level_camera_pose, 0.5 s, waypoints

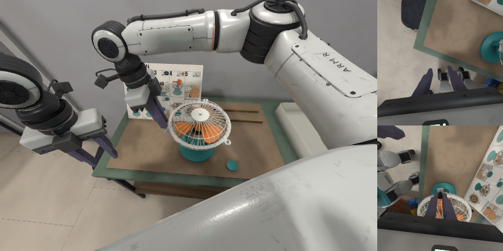R -90 345 292, 24 97 -1, 1 0 100, 15. L -259 361 164, 0 100 0, 91 0 42, 49. Base. Head -21 51. Camera 582, 0 78 63, 100 0 0
R478586323524597499501500600015 L435590291500600500591500542049 B500500500 E500500

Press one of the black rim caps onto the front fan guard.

R478588323524597499501500600000
